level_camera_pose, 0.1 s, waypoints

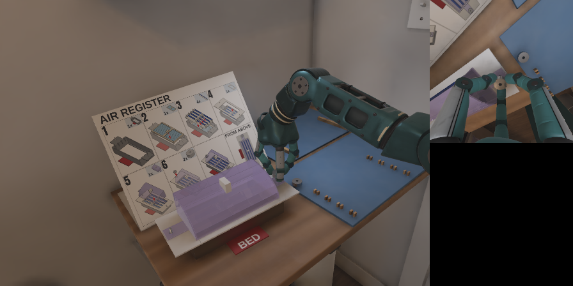R 104 444 610, -1 100 1, 83 1 -56, 19, tips 0 -18 152, 14 8 152, -16 9 153. Base. Camera 525, -6 49 87, 99 12 0
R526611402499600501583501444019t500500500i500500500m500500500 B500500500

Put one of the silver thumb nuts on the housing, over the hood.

R526612402500600500582500443004t500513494i483491491m517490491
